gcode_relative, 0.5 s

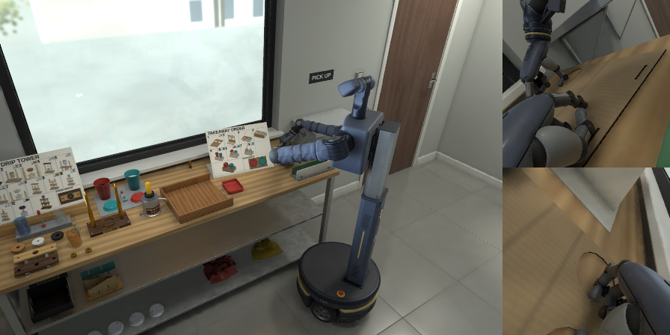R 620 -348 817, 11 -8 -99, 59 81 0, 22, tips 16 21 107, 17 73 107, 6 44 70, -10 40 62, -21 40 55. L 485 -169 805, 3 -37 -93, -32 88 -36, 0, tips 33 -78 94, 29 -111 121, 6 -40 64, -10 -37 59, -22 -38 54. Base. Camera -381 1742 2041, 45 -73 -51, -85 -53 1

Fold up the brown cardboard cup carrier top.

T1 G91 G1 X-2.9 Y1.7 Z37.0 A-7.3 B-9.7 C0.7 S6.9
T1 M100 (thumb) -2.0 -13.7 6.9
T1 M100 (index) -3.1 11.8 7.7
T1 M100 (middle) 0.0 0.1 -4.6
T1 M100 (ring) 0.1 0.9 -3.2
T1 M100 (little) -1.1 1.3 -1.8
T2 G91 G1 X2.7 Y-2.1 Z4.1
T2 M100 (index) -0.5 0.5 1.1
